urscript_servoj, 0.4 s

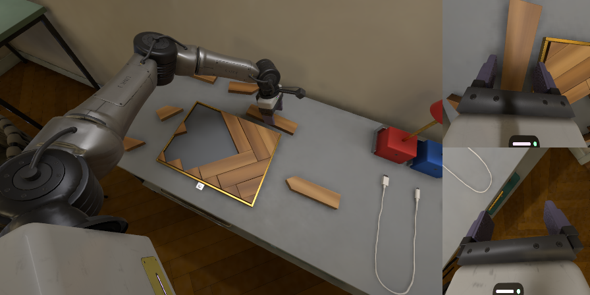R joints 20 78 -27 135 -127 78 61, 415 -385 166, 48 -7 -88, -16 -99 0, 94. L joints 73 49 -92 78 -83 55 -40, 608 309 45, 17 -35 -92, -90 -44 0, 66. Torso joints 282. Base. Head 56 63. Camera 195 52 651, 25 37 -89, 83 -56 0
servoj([0.3575, 1.3684, -0.4764, 2.3540, -2.2153, 1.3640, 1.0581]) # right
rq_move(0) # right
servoj([1.2809, 0.8639, -1.6121, 1.3681, -1.4422, 0.9604, -0.7035]) # left
rq_move(76) # left
set_torso([0.282])
set_base([0.000, 0.000, 0.0000])
set_head([0.9743, 1.1062])

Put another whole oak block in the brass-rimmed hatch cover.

servoj([0.3555, 1.3683, -0.4774, 2.3535, -2.2175, 1.3617, 1.0588]) # right
servoj([1.2667, 0.8419, -1.6272, 1.3389, -1.4388, 0.9334, -0.7148]) # left
set_base([0.000, 0.000, 0.0001])
